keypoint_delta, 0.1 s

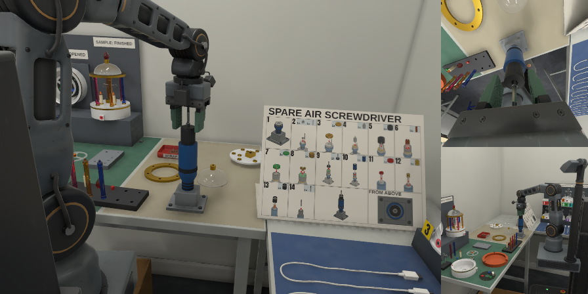R -70 218 711, 0 100 0, 95 0 -30, 48. Base. Camera 447, 2 36 93, 100 -5 0

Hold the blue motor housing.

R500496500500500500500500500 B500500500
